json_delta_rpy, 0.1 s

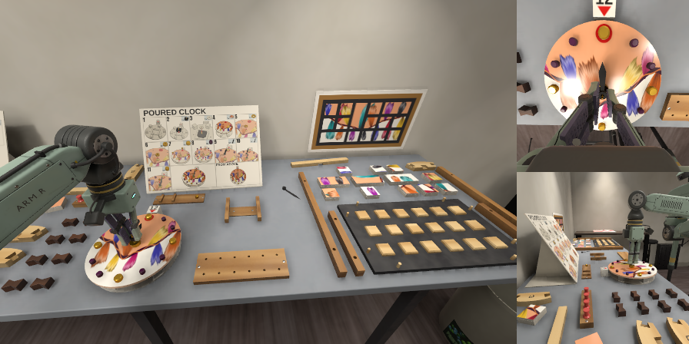R 604 305 943, 0 0 -100, 6 -100 0, 11. Base. Camera 244 -2 1363, 83 -2 -55, -2 -100 0

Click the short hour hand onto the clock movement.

{"arm": {"grip": 0.00}}
